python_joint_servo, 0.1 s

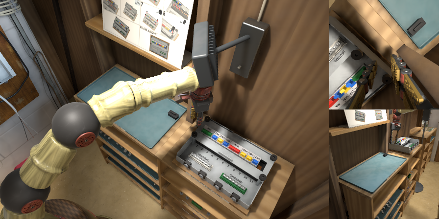R joints 21 27 16 62 3 70 25, 711 -246 112, 9 1 -100, 72 69 7, 33. Torso joints 14. Base. Camera 161 -455 919, 51 35 -79, 55 -84 -1
arm.servo_j([0.365, 0.474, 0.272, 1.087, 0.044, 1.221, 0.437])
arm.gripper.move(0.033)
torso.move(0.014)
base.move(0.000, 0.000, 0.000)

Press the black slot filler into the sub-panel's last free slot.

arm.servo_j([0.382, 0.289, 0.355, 1.279, 0.135, 1.056, 0.358])
